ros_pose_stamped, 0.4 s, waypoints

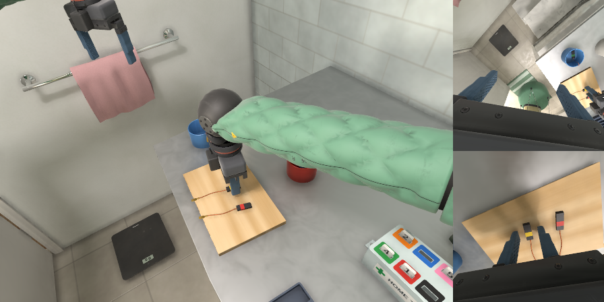R 720 -57 34, 0 0 -100, -78 -63 0, 34. L 825 284 270, 0 0 -100, 0 -100 0, 110. Camera 374 -254 542, 61 35 -71, 40 -91 -12
right_pose: {position: {x: 0.7197, y: -0.0566, z: 0.0338}, orientation: {x: 0.901, y: -0.433, z: -0.001, w: 0.001}}
right_gripper: {position: 0.0340}
left_pose: {position: {x: 0.8254, y: 0.2837, z: 0.2700}, orientation: {x: -1.000, y: 0.000, z: 0.001, w: 0.000}}
left_gripper: {position: 0.1100}

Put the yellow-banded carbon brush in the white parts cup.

right_pose: {position: {x: 0.7193, y: -0.0563, z: 0.0249}, orientation: {x: 0.901, y: -0.433, z: 0.001, w: 0.001}}
left_pose: {position: {x: 0.8249, y: 0.2842, z: 0.2702}, orientation: {x: -1.000, y: 0.000, z: 0.001, w: 0.000}}
